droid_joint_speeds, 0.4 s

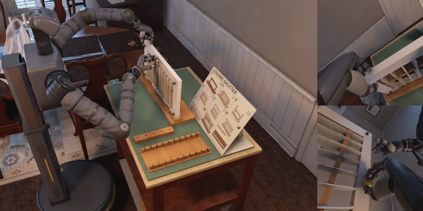R joints 45 30 -55 114 -15 -32 -10, 619 -17 290, 100 -1 -5, 3 95 31, 17, tips 15 32 124, 23 64 125, 6 63 124, -10 42 56, -22 42 51. L joints 106 38 -91 90 72 -76 55, 639 163 319, 2 0 -100, -100 -1 -2, 19, tips 15 -23 124, 15 -70 125, 6 -43 74, -10 -40 66, -21 -39 59. Torso joints 732. Base. Camera 47 -1435 1191, 30 72 -63, 92 -39 -1

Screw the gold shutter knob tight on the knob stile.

[-0.99, -1.02, 1.00, -0.23, -1.33, 0.81, 1.05, 0.98, 0.000, 0.000, 0.000, 0.000, 0.000, 0.000, 0.000, 0.000, 0.000, 0.000, 0.000, 0.000, 0.000, 0.000, 0.000, 0.00, -0.01, 0.00, 0.00, 0.00, 0.00, 0.01, 0.80, 0.000, 0.000, 0.000, 0.000, 0.000, 0.000, 0.000, 0.000, 0.000, 0.000, 0.000, 0.000, 0.000, 0.000, 0.000, 0.002, 0.000, 0.000, 0.000]
